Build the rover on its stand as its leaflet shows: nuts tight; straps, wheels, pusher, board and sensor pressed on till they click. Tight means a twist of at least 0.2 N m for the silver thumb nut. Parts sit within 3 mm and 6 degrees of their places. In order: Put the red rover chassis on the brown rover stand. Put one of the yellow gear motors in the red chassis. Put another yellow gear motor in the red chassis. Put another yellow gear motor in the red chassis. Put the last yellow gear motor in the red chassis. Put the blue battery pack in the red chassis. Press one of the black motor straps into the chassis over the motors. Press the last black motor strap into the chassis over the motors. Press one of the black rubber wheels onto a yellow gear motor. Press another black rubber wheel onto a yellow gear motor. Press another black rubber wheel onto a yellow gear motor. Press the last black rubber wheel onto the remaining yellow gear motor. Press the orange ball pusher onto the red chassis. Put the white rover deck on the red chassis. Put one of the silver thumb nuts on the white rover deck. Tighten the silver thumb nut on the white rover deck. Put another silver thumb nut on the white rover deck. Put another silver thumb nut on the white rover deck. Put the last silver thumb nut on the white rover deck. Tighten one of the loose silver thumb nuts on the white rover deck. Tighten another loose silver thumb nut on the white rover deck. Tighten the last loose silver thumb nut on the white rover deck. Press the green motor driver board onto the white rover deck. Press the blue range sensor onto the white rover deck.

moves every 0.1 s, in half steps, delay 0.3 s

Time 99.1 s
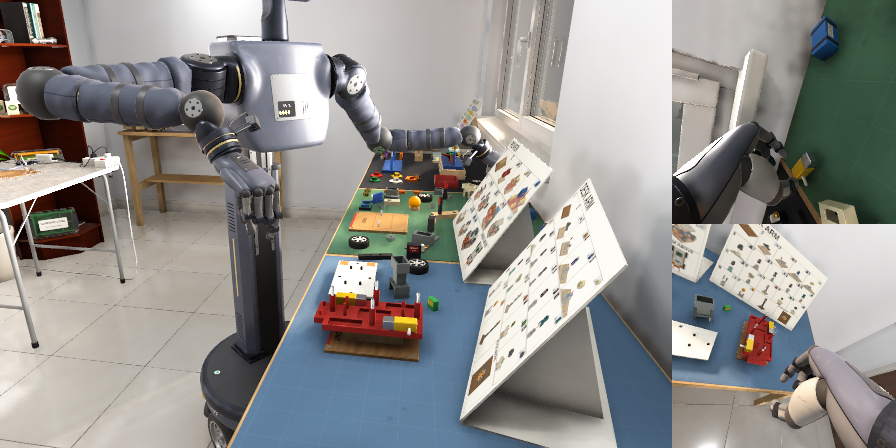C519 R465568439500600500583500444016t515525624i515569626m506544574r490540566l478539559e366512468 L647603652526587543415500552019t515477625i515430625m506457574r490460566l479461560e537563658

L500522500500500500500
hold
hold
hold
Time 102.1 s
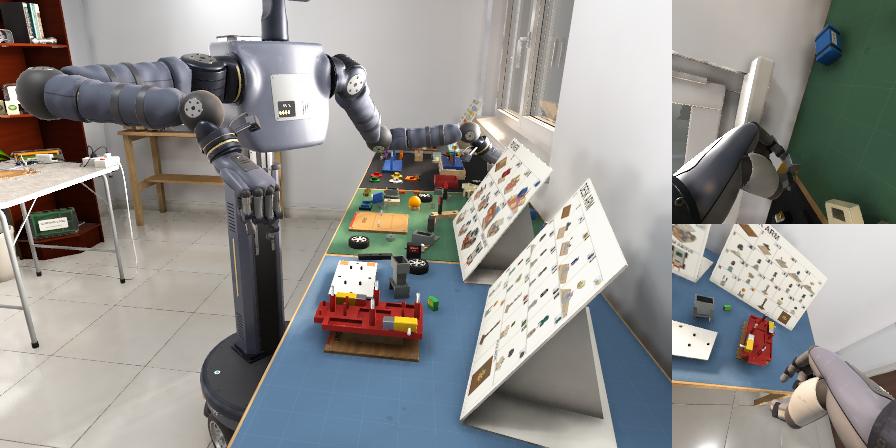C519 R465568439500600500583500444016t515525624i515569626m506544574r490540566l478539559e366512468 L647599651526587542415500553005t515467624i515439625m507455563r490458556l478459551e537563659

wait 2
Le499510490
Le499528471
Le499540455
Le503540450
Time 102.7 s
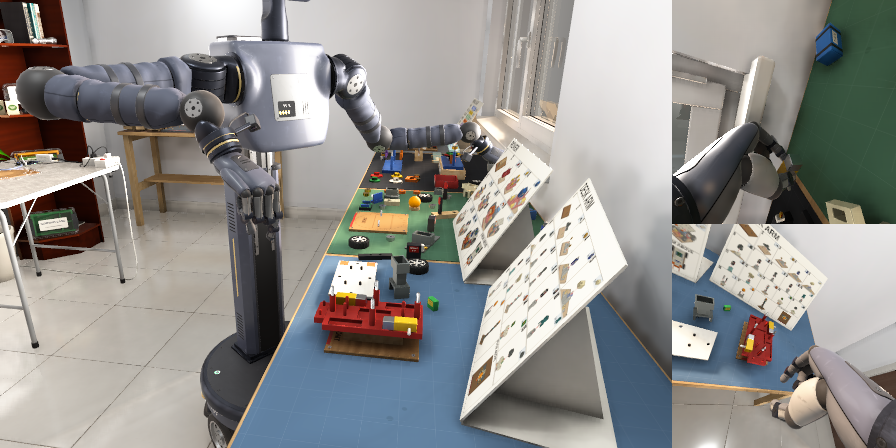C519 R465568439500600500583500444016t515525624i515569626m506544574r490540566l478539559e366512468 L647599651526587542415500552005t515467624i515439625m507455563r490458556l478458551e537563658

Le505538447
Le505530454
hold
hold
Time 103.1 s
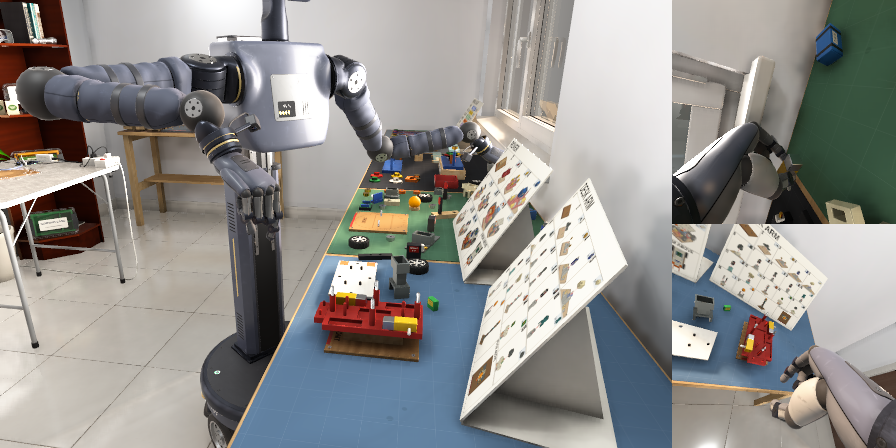C519 R465568439500600500583500444016t515525624i515569626m506544574r490540566l478539559e366512468 L647600651526587542415500553005t515467624i515439625m507455563r490458556l478458551e537570650

L497470498
L495438492
L493410489500502500500
L492398486
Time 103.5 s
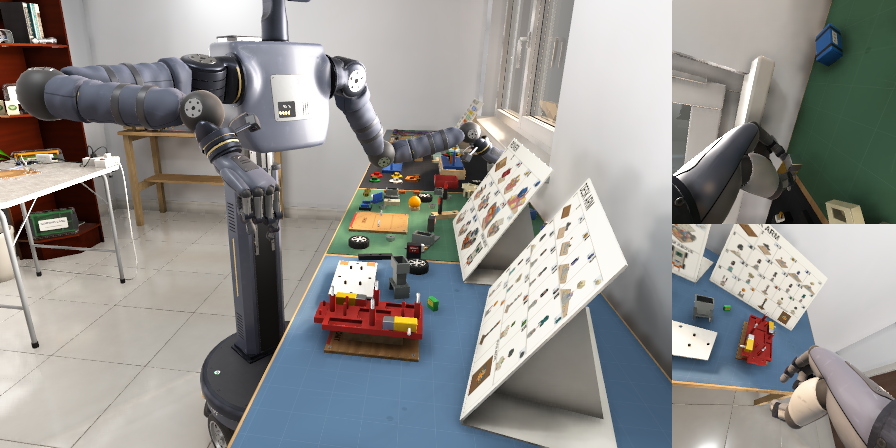C519 R465568439500600500583500444016t515525624i515569626m506544574r490540566l478539559e366512468 L646597651526587542415500553005t515467624i515439625m507455563r490458556l478458551e538573645

L493390484500502500500
L490390482500504500500
L483394473500506500500
L477404460500506500500
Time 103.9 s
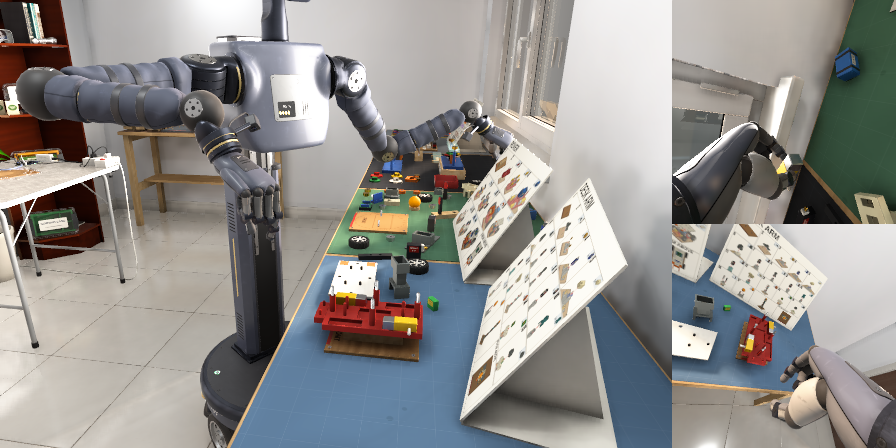C519 R465568439500600500583500444016t515525624i515569626m506544574r490540566l478539559e366512468 L645576648527587542416500554005t515467624i515439625m507455563r490458556l478458551e543568649

L467428440500508500500
L456454419499514502500
L449478408499516502500e502510485
L445494405499516502500
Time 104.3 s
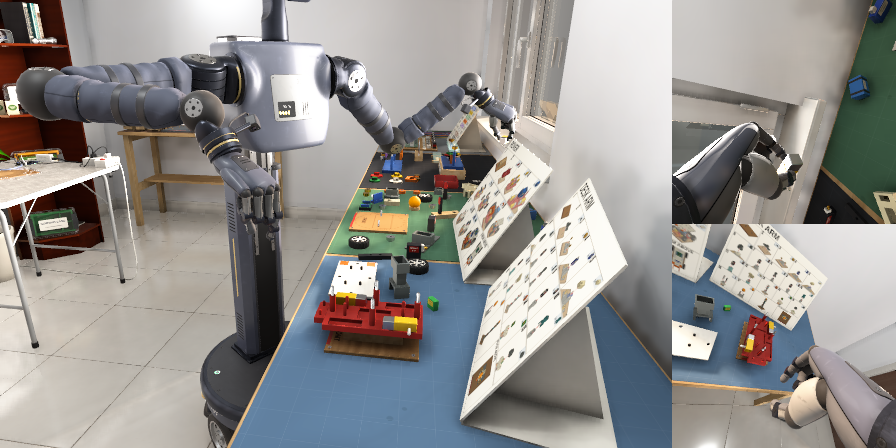C519 R465568439500600500583500444016t515525624i515569626m506544574r490540566l478539559e366512468 L640556639530586541419501558005t515467624i515439625m507455563r490458556l478458551e548562651

L445502403499516502500
L445502403500516500500
L446500404500516500500
L446500404499516502500
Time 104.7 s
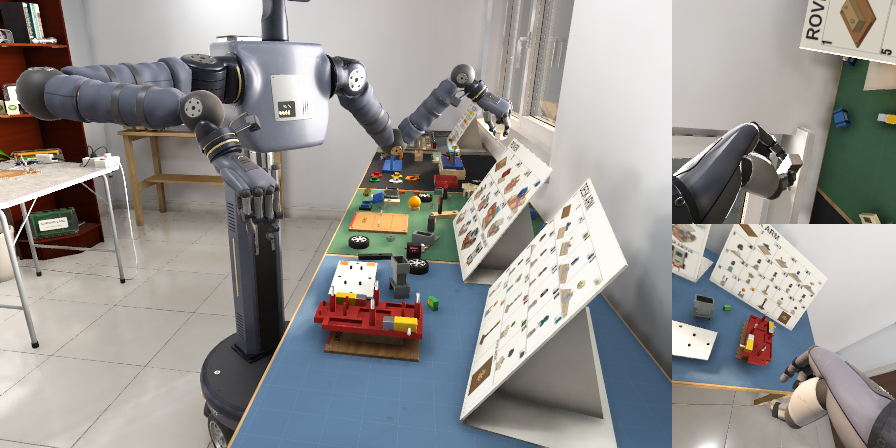C519 R465568439500600500583500444016t515525624i515569626m506544574r490540566l478539559e366512468 L630553621533587537425500566005t515467624i515439625m507455563r490458556l478458551e548564648

L446502404499516502500
L446502404499516502500
L446500404499516502500
L445500403499516502500
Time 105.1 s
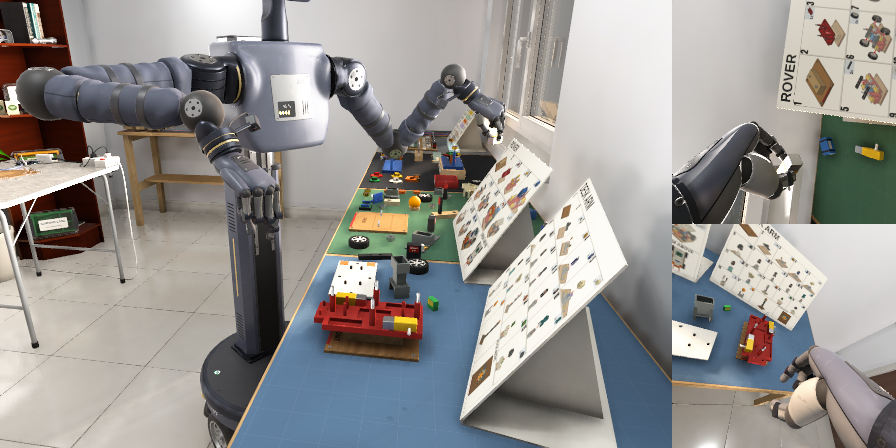C519 R465568439500600500583500444016t515525624i515569626m506544574r490540566l478539559e366512468 L616553597538586533435500576005t515467624i515439625m507455563r490458556l478458551e550566645

L445500403497516501500
L446500404498516499500e533498450
L446498404500516500500e534500437
L446500404499516502500
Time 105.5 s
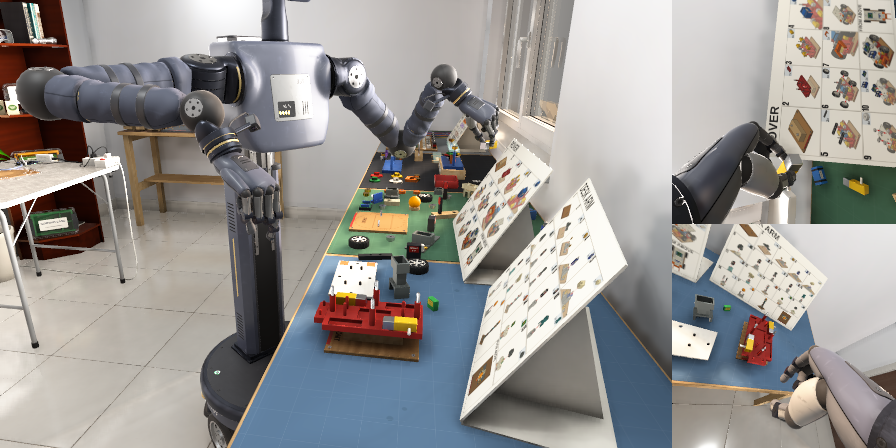C519 R465568439500600500583500444016t515525624i515569626m506544574r490540566l478539559e366512468 L604553576541587528444500583005t515467624i515439625m507455563r490458556l478458551e556564638

L446500404499516502500
L446500404499516502500
L446498404497516501500
L446500404497518501500
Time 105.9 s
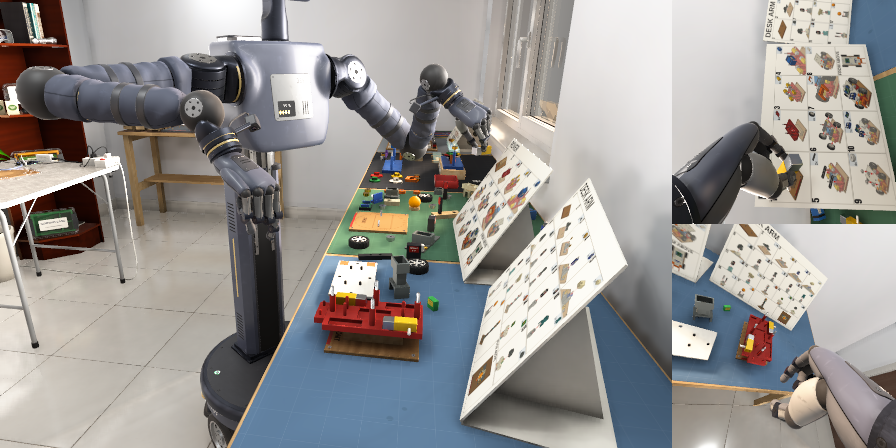C519 R465568439500600500583500444016t515525624i515569626m506544574r490540566l478539559e366512468 L594553557544586524453500588005t515467624i515439625m507455563r490458556l478458551e562564628

L446500404500518500500
L445500405500516500500
L445500405499516502500
L446500404499516502500
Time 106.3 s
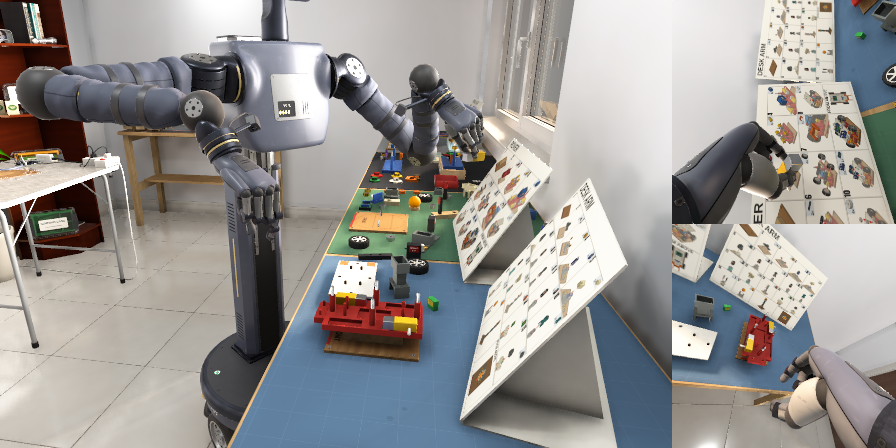C519 R465568439500600500583500444016t515525624i515569626m506544574r490540566l478539559e366512468 L580553533547587517466500594005t515467624i515439625m507455563r490458556l478458551e566565603

L446500404498516499500
L445500405498516499500
L445498405499516502500
L445498405499516502500
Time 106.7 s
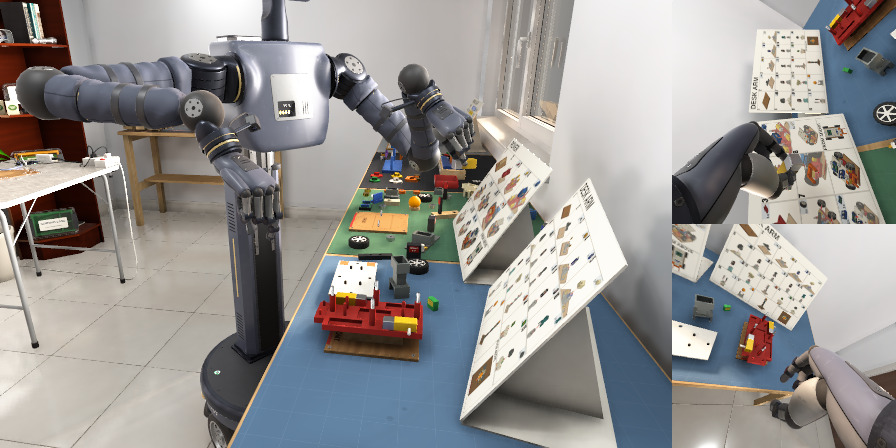C519 R465568439500600500583500444016t515525624i515569626m506544574r490540566l478539559e366512468 L570553515548587513475499597005t515467624i515439625m507455563r490458556l478458551e564564588

L446500404498516499500e480478434
L445500405498516499500e500458443
L447500407497518501500e514440447
L447500407499518502500e514432447
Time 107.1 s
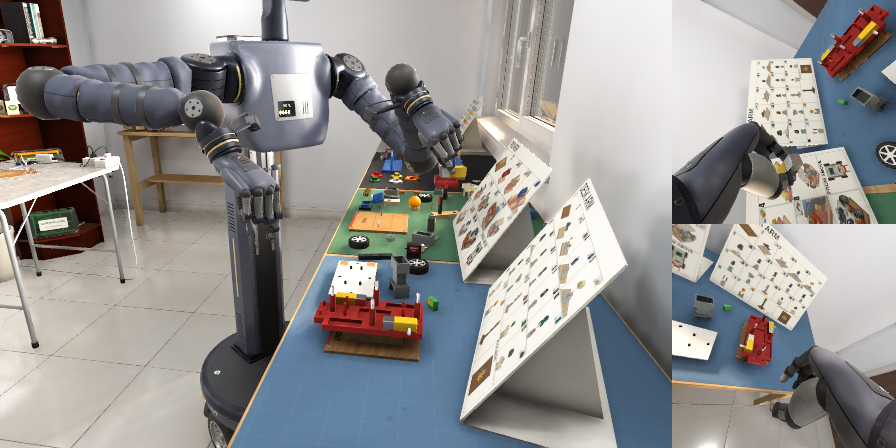C519 R465568439500600500583500444016t515525624i515569626m506544574r490540566l478539559e366512468 L558553493549587507487499599005t515467624i515439625m507455563r490458556l478458551e558562570

L448500405499516502500e495440443
L448498405499516502500e473458441
L445500405498516503500e457472441
L445504405496516502500e459466444
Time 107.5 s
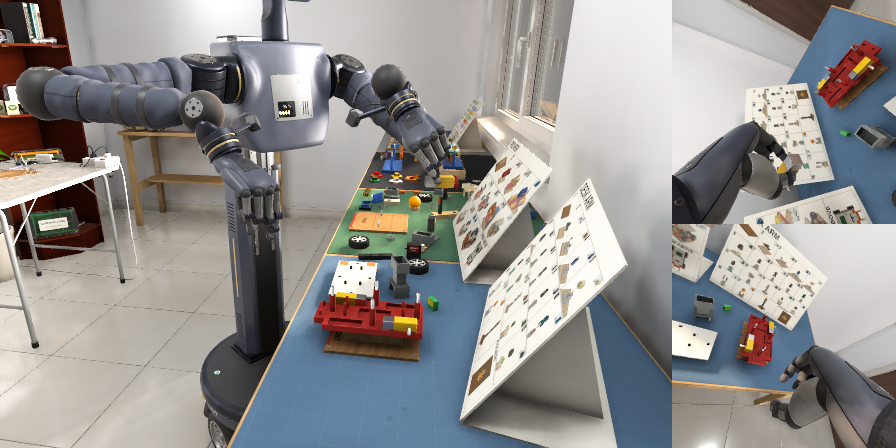C519 R465568439500600500583500444016t515525624i515569626m506544574r490540566l478539559e366512468 L546553472550586501500499600005t515467624i515439625m507455563r490458556l478458551e559550557

L449516410497516501500e472452454
L456532419497514501500e479446461
L466554437499512502500e485458474
L476572455499508502500e489472484
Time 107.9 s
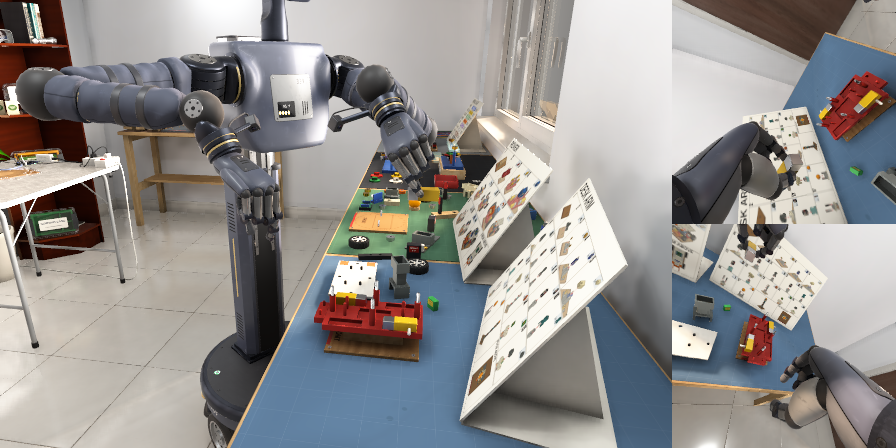C519 R465568439500600500583500444016t515525624i515569626m506544574r490540566l478539559e366512468 L534554451550587495511499599005t515467624i515439625m507455563r490458556l478458551e551541544

L484580469499506502500e492480490
L489582479e491488492
L492582486498502503500e488510497
L495580490e483530501
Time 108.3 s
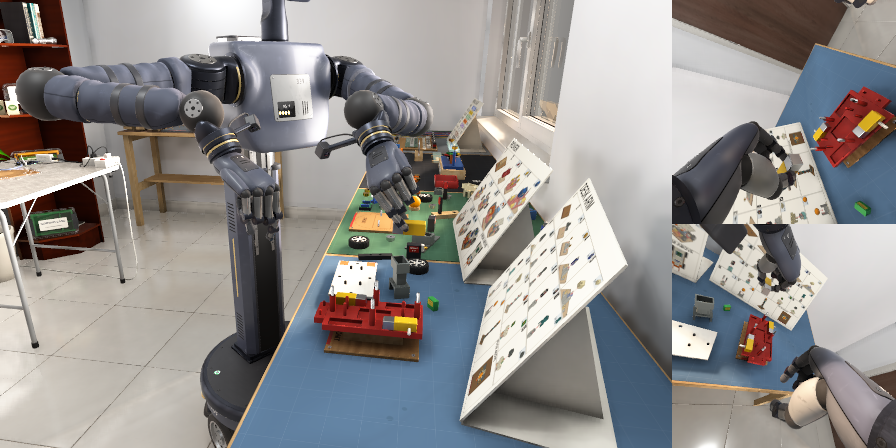C519 R465568439500600500583500444016t515525624i515569626m506544574r490540566l478539559e366512468 L526569437550586491519499598005t515467624i515439625m507455563r490458556l478458551e545530536

L497574493499502502500e481532500
L499566497
L499558502
L501550503
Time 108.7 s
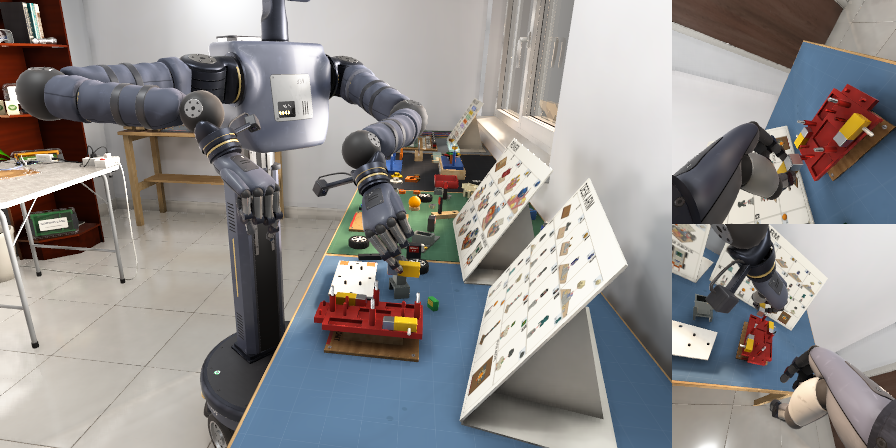C519 R465568439500600500583500444016t515525624i515569626m506544574r490540566l478539559e366512468 L525584435548587490520500598005t515467624i515439625m507455563r490458556l478458551e542532535

L500530500
hold
hold
hold
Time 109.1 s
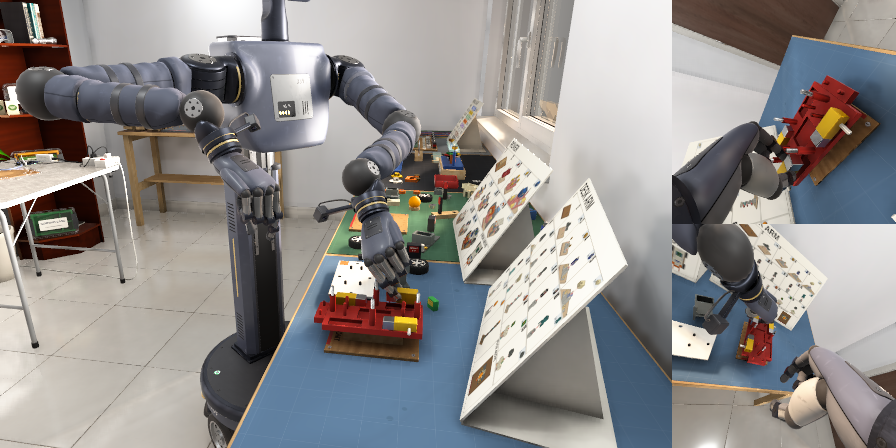C519 R465568439500600500583500444016t515525624i515569626m506544574r490540566l478539559e366512468 L525596435548587490521500598005t515467624i515439625m507455563r490458556l478458551e539538535

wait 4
L499506502499502497500
L497514501
L497518501
L499514502501500498500
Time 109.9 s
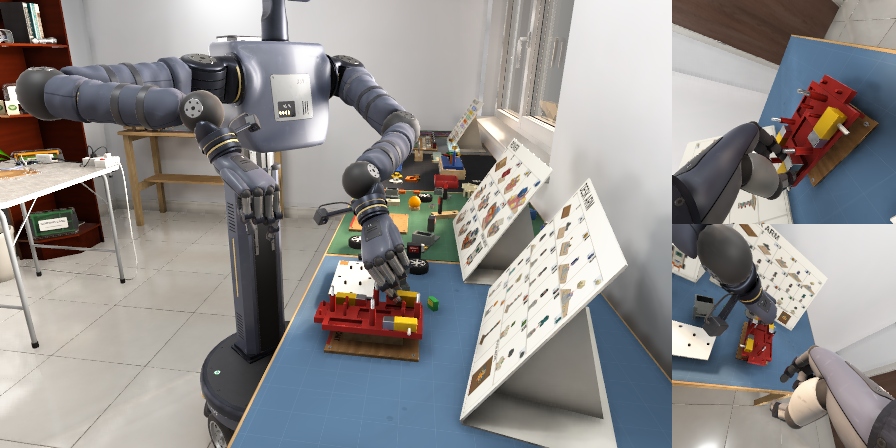C519 R465568439500600500583500444016t515525624i515569626m506544574r490540566l478539559e366512468 L525597434548587490521500598005t515467624i515439625m507455563r490458556l478458551e538539536

L499510502
hold
hold
hold
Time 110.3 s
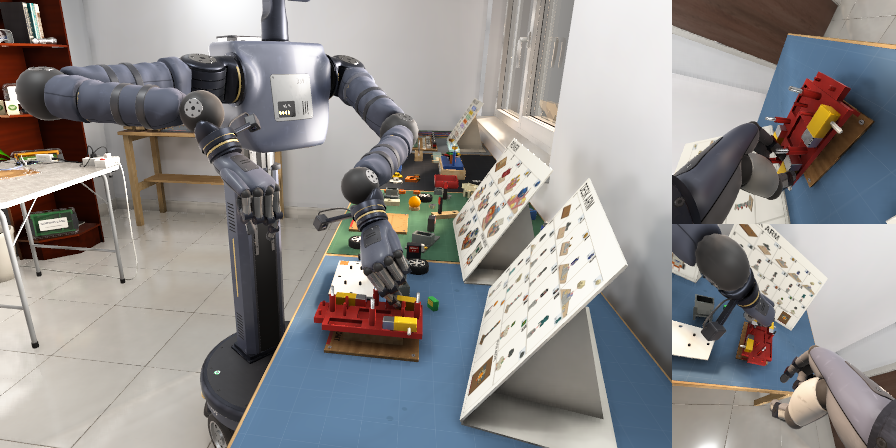C519 R465568439500600500583500444016t515525624i515569626m506544574r490540566l478539559e366512468 L525599434550586489521500598005t515467624i515439625m507455563r490458556l478458551e537540535

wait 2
Lt501482494i503517494
Lt500501500i500501500
Lt500501500i500499500
Lt500502500i500497500
Lt500503500i500497500
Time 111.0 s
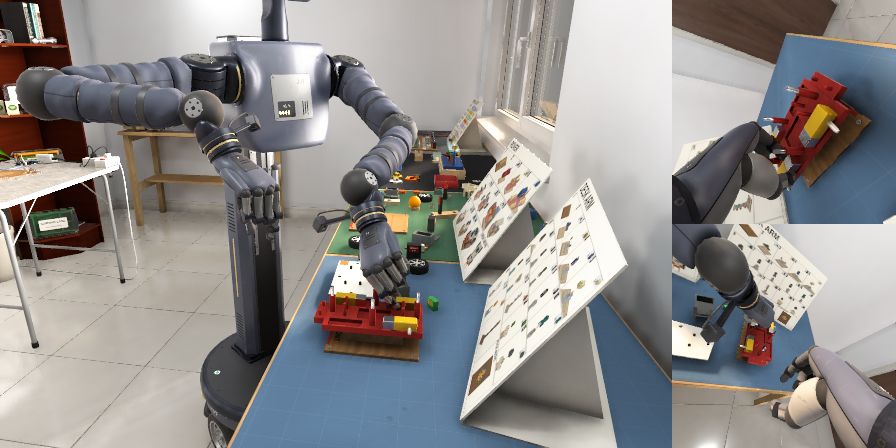C519 R465568439500600500583500444016t515525624i515569626m506544574r490540566l478539559e366512468 L525600435550586490521500598006t515467624i515438625m507455563r490458556l478458551e537540535

Lt500506500i500494500m500500502r500501502l500501501
Li500493500m500500504r500501506l501502505
Li500493500m500501504r500501505l500501504
Lt501500500m500502508l501502504
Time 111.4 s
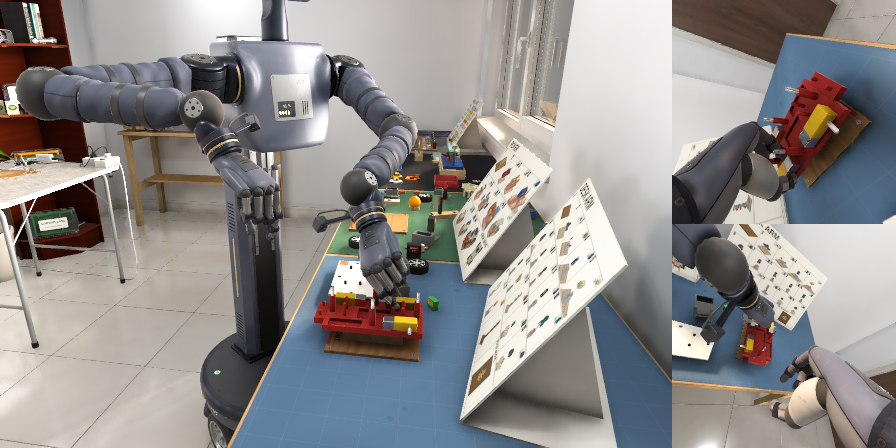C519 R465568439500600500583500444016t515525624i515569626m506544574r490540566l478539559e366512468 L525600435550586489521500598012t515472625i515435625m507455563r490458556l478459551e537540535

Lm500501507r500500502l500501504
Lt500499500r500500502
Lr500500502l500499503
L500486500m500500501r500500502l501500502
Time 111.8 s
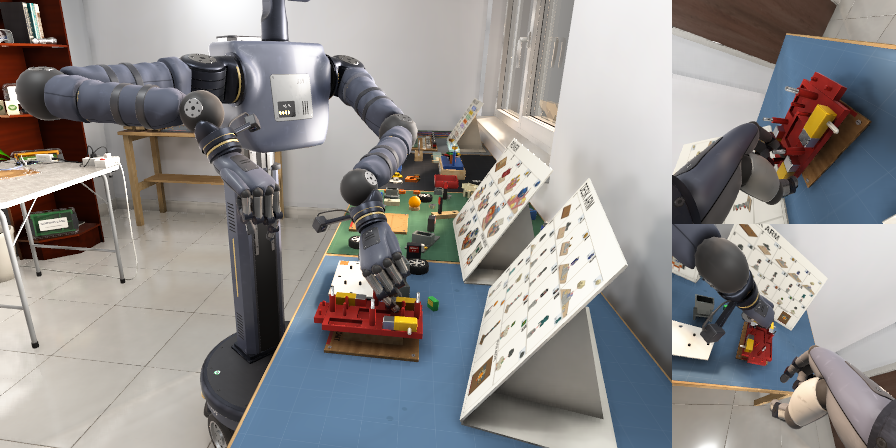C519 R465568439500600500583500444016t515525624i515569626m506544574r490540566l478539559e366512468 L525600435550586490521499598017t515475625i515429625m507457572r490459562l479461556e537540535

L500462500i499500500r500500502
L500446500i500503500r500500502
L500442500e518468497
L500456500i500503500
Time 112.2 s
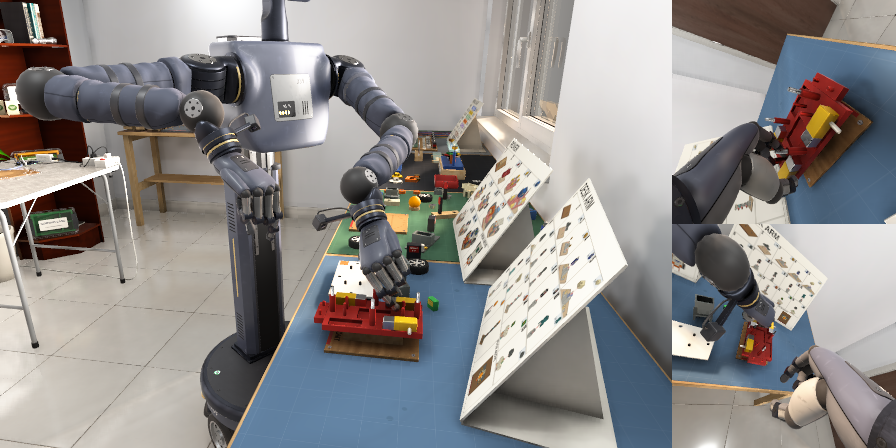C519 R465568439500600500583500444016t515525624i515569626m506544574r490540566l478539559e366512468 L525596435550586490522499598017t515474625i515428625m507457574r490459564l479461559e538539535

L502480501
hold
hold
hold
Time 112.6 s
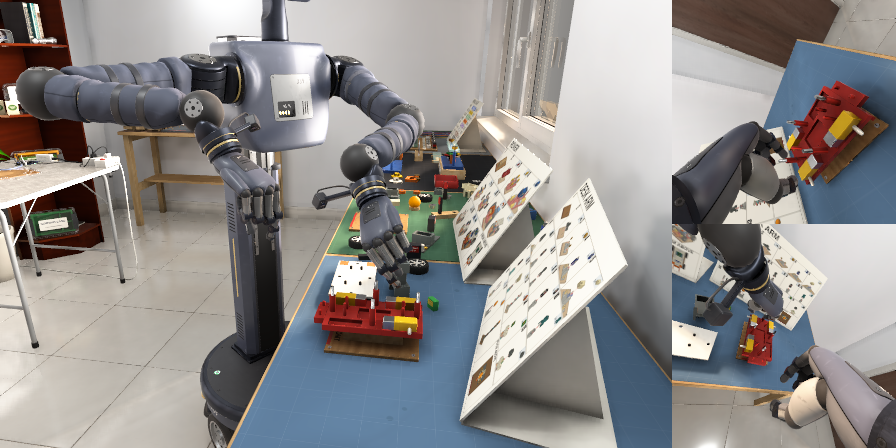C519 R465568439500600500583500444016t515525624i515569626m506544574r490540566l478539559e366512468 L525588435550586489521500598015t515474625i515431625m507457574r490459565l479461560e541535535

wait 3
L500486500
L500470500
L500464500
L500468500
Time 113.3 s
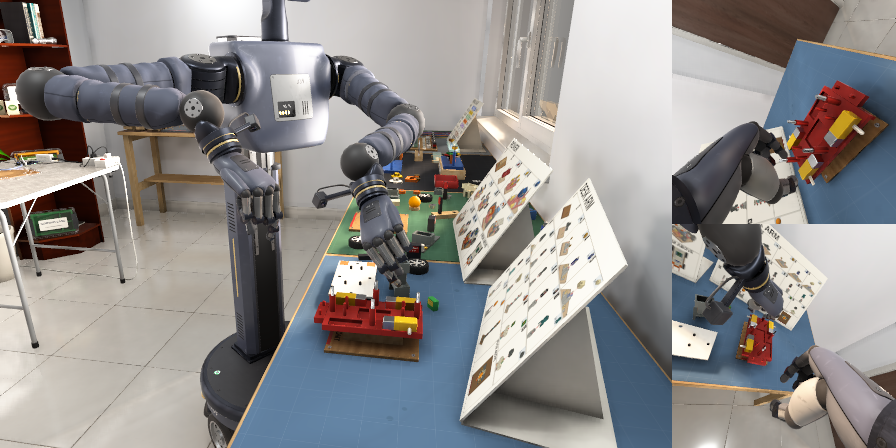C519 R465568439500600500583500444016t515525624i515569626m506544574r490540566l478539559e366512468 L525588435550586490521499598015t515474625i515431625m507457574r490459565l479461560e541534535

L500480500
hold
hold
hold
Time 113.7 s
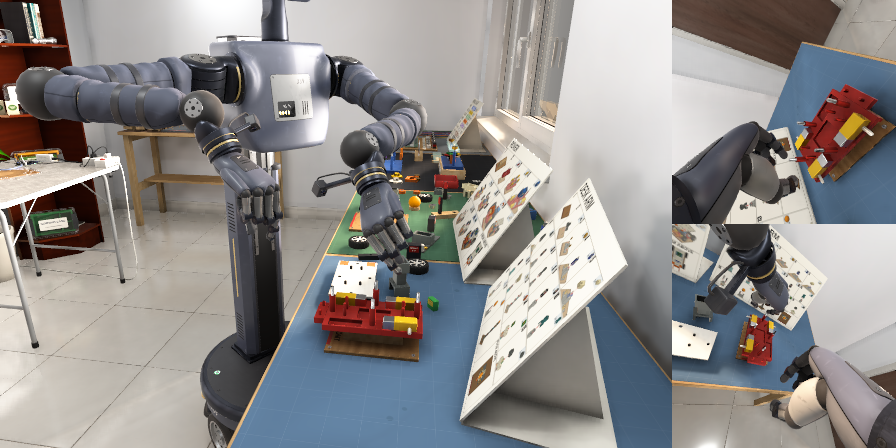C519 R465568439500600500583500444016t515525624i515569626m506544574r490540566l478539559e366512468 L525581434550586489522500598015t515474625i515431625m507457574r490459565l479461560e542531535

B509500500
B524500500
R505502496500502500500 B538500499
B548500499
B553500500
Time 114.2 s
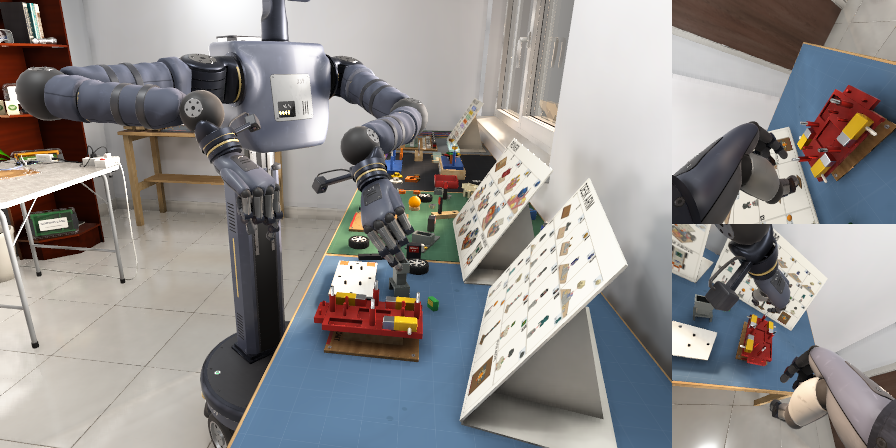C519 R466567438500600500583500444016t515525624i515569626m506544574r490540566l478539559e367512467 L525580434550586489521500598015t515474625i515431625m507457574r490459565l479461560e543531534

L500500500 B552500500
B544500499
B532500499
B516500500
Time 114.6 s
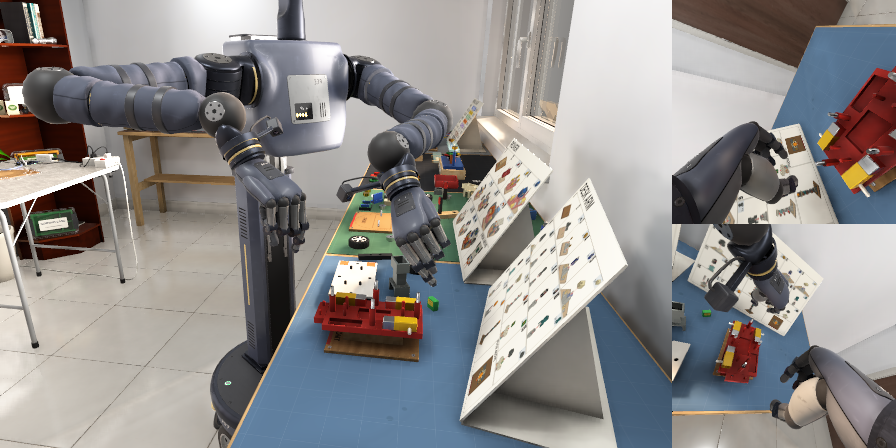C519 R479568423500600500583500444016t515525624i515569626m506544574r490540566l478539559e380512452 L539580418550586490521499598015t515474625i515431625m507457574r490459565l479461560e556531519

hold
hold
hold
R501502498
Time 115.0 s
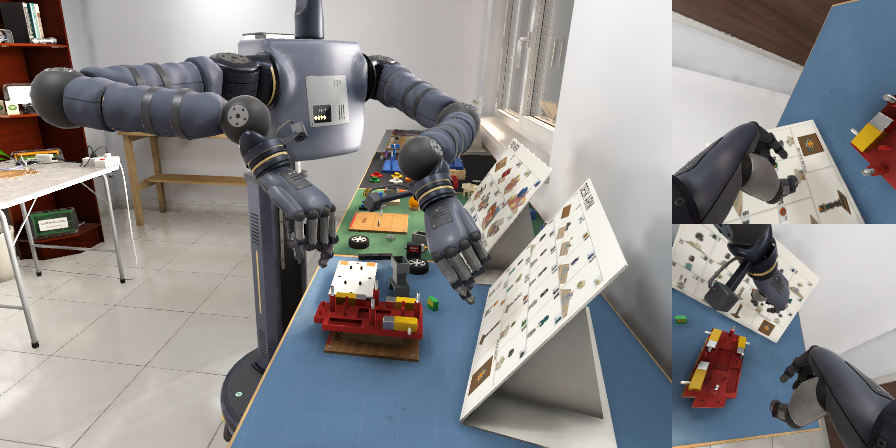C519 R489568411500600500582500443016t515525624i515569626m506544574r490540566l478539559e389512442 L548581407549586490522499598015t515474625i515431625m507457574r490459565l479461560e565531508

hold
hold
hold
hold
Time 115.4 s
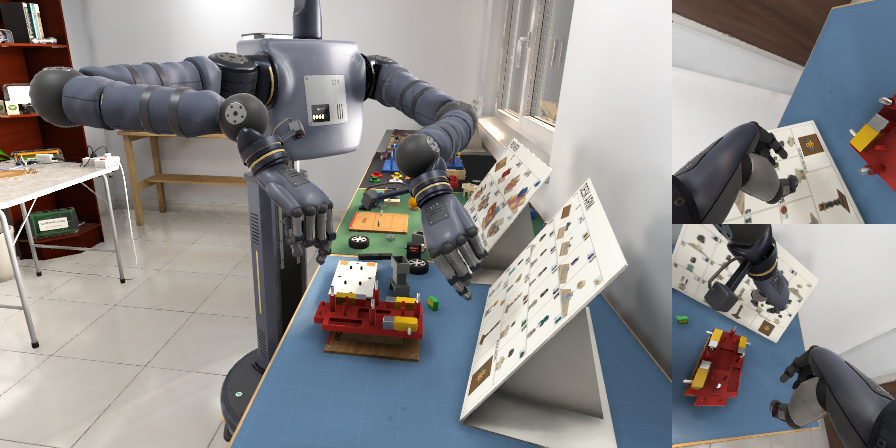C519 R488568412500600500583500444016t515525624i515569626m506544574r490540566l478539559e389512442 L547580408550586490522499598015t515474625i515431625m507457574r490459565l479461560e565531508

hold
hold
hold
hold
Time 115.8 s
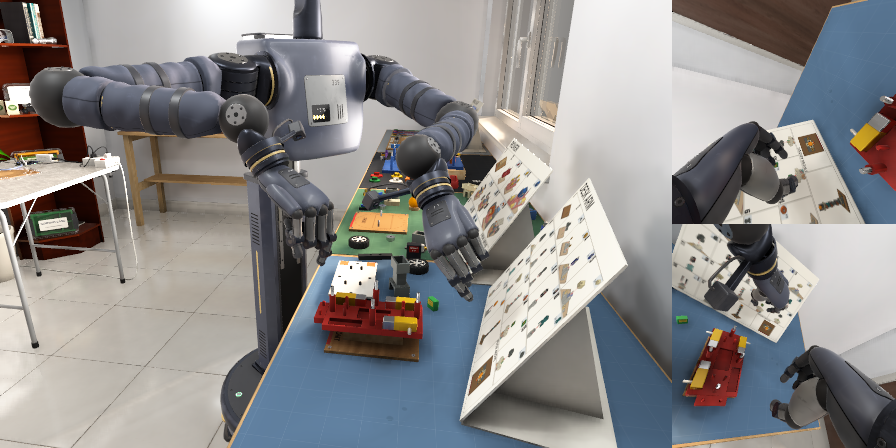C519 R488568412500600500583500444016t515525624i515569626m506544574r490540566l478539559e389512442 L547580408550586489522499598015t515474625i515431625m507457574r490459565l479461560e565531508

R502486497
R508456486497504501500
R514416478497506501500
R514378478
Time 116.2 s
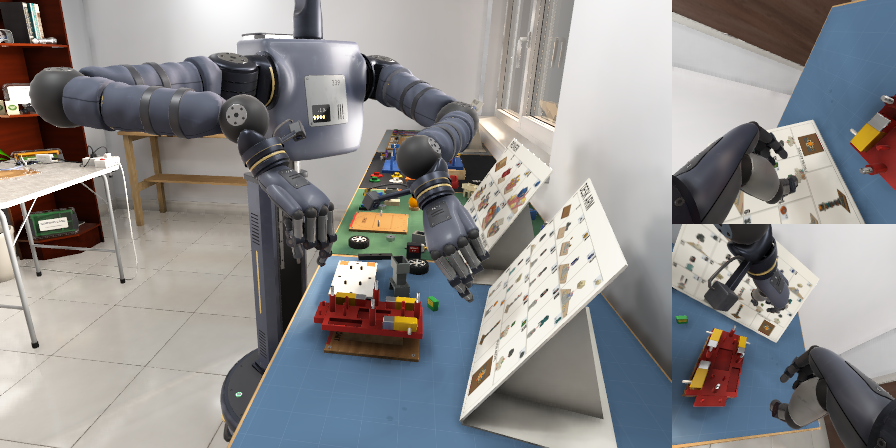C519 R488568412500600500583500444016t515525624i515569626m506544574r490540566l478539559e389512442 L547580408550586490522499598015t515474625i515431625m507457574r490459565l479461560e565531508

R509352489500502500500
R501348506502500501500
R493362519502496501500
R487392525502494501500
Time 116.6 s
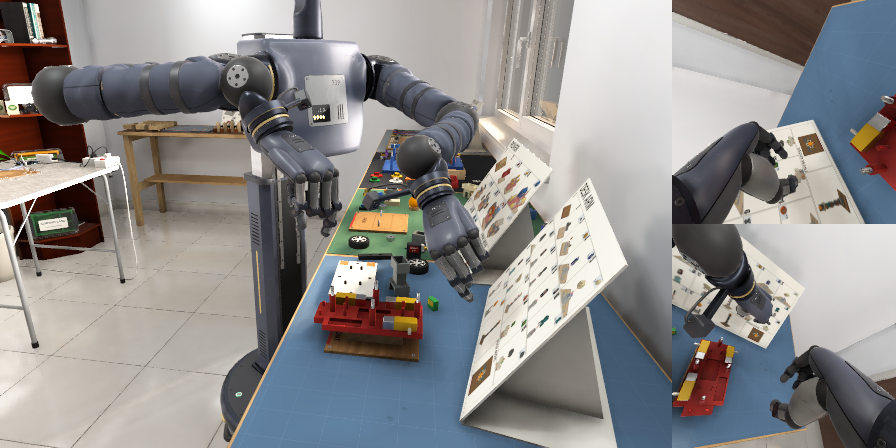C519 R490547408500600499581499441016t515525624i515569626m506544574r490540566l478539559e393510438 L548580408550586490522499598015t515474625i515431625m507457574r490459565l479461560e565531508

R488434519503494499500
R495474509
hold
hold
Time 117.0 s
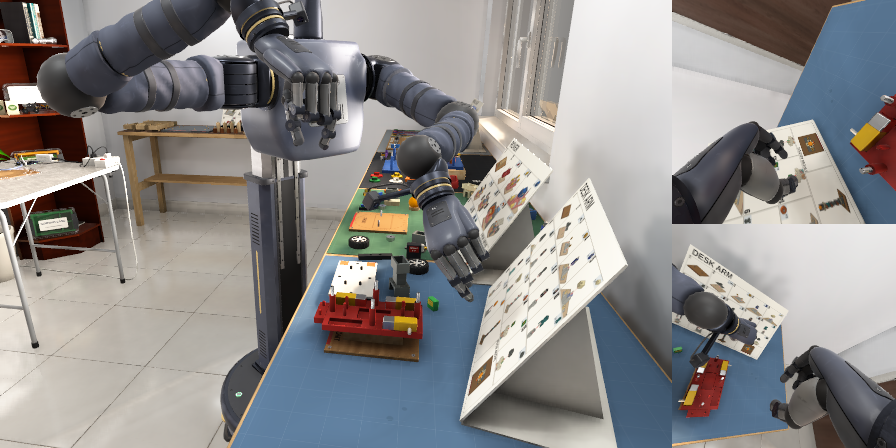C519 R489520412500600499582500443016t515525624i515569626m506544574r490540566l478539559e397507436 L548580408550586490522499598015t515474625i515431625m507457574r490459565l479461560e565531508

hold
R500500500 L503472511t500502500i500498500
L508446526
L517436548500500504500i500499500e560466528
